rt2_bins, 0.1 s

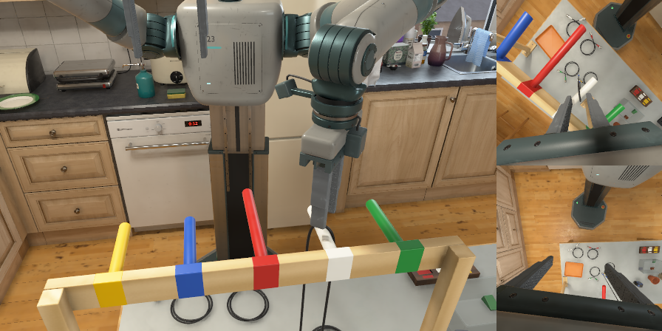R 433 -95 1446, 0 0 -100, 0 100 0, 128. L 732 203 1261, -1 0 -100, -88 47 0, 36. Camera 1237 106 1657, -85 -4 -52, -4 100 -1

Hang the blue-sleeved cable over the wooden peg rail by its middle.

0 128 128 128 128 128 128 0 128 128 128 128 128 128 184
